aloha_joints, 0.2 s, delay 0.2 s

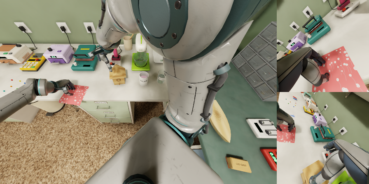R joints 169 -12 -5 115 41 -24 -22, 548 -192 935, 0 0 -100, 100 0 0, 93, tips 18 -9 122, 21 106 118, 4 108 122, -13 108 118, -29 103 98. L joints 109 27 54 79 92 37 -172, 661 59 775, 0 1 -100, -84 54 0, 33, tips 14 -23 122, 21 -71 123, 4 -71 123, -12 -72 120, -28 -73 108. Torso joints 664. Camera 100 -47 1306, 40 -36 -84, -67 -74 0
[1.894, 0.474, 0.939, 1.386, 1.600, 0.640, -2.997, 0.35, 0.014, -0.023, 0.122, 0.021, -0.071, 0.123, 0.004, -0.071, 0.123, -0.012, -0.072, 0.120, -0.028, -0.073, 0.108, 2.952, -0.201, -0.096, 2.002, 0.715, -0.424, -0.382, 1.00, 0.018, -0.009, 0.122, 0.021, 0.106, 0.118, 0.004, 0.108, 0.122, -0.013, 0.108, 0.118, -0.029, 0.103, 0.098, 0.664]

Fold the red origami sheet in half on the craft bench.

[1.885, 0.471, 0.938, 1.376, 1.601, 0.637, -3.001, 0.35, 0.013, -0.023, 0.123, 0.021, -0.071, 0.123, 0.004, -0.071, 0.123, -0.012, -0.072, 0.120, -0.028, -0.074, 0.108, 2.949, -0.202, -0.096, 1.999, 0.715, -0.425, -0.381, 0.77, 0.048, 0.048, 0.115, 0.025, 0.124, 0.108, 0.004, 0.141, 0.105, -0.016, 0.127, 0.107, -0.035, 0.113, 0.090, 0.664]
